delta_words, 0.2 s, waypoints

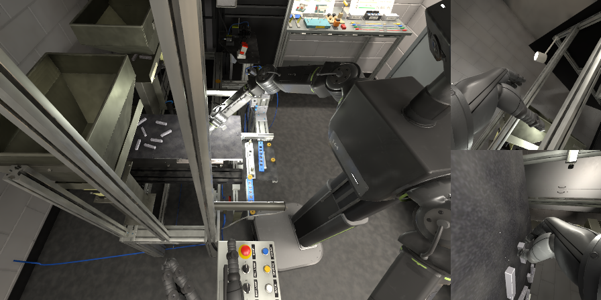R -134 882 631, -70 71 10, -13 1 -99, 1, tips 13 29 104, 13 49 105, 5 36 60, -8 33 54, -18 33 49. L -22 336 39, -31 -13 94, 84 43 34, 81, tips 13 10 103, 18 -89 104, 3 -89 105, -11 -90 102, -24 -88 86. Base. Camera 1793, 2 83 56, 100 -2 0

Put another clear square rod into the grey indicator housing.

R right 6 up 15 near 2 close 1t502512496i502488496m500500496r500500497l501501498 L right 0 tipaway 0 B500501500
